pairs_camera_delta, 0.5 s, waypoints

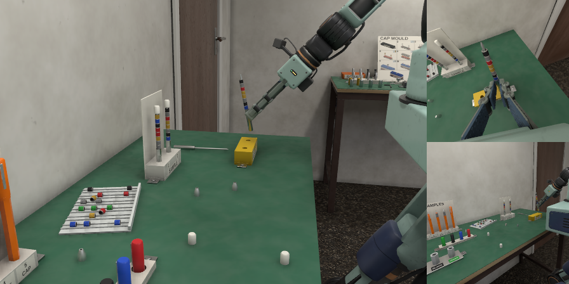R 108 -81 1039, -64 64 42, 31 -28 91, 10. Base. Camera 340, 0 -96 -29

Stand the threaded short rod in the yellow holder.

position x=-4 y=+24 z=+9 rotation rx=-0.1 ry=+0.0 rz=+0.0 grip=-10 | base forward=+0 left=+0 turn_left=+0.0
